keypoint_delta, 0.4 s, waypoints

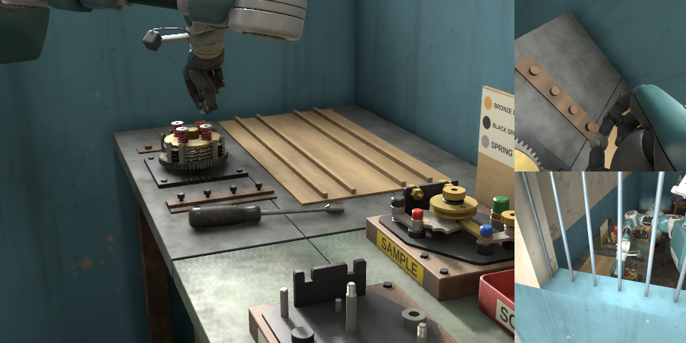R -106 343 1337, 20 98 -1, -40 9 91, 6, tips 18 31 107, 18 60 107, 7 45 63, -10 42 56, -22 42 51. Base. Camera 411, -1 33 94, 100 3 0

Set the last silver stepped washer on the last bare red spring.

R529485478448505488443503470t500503497i501496498m500499501r500500501l500500500 B500500500
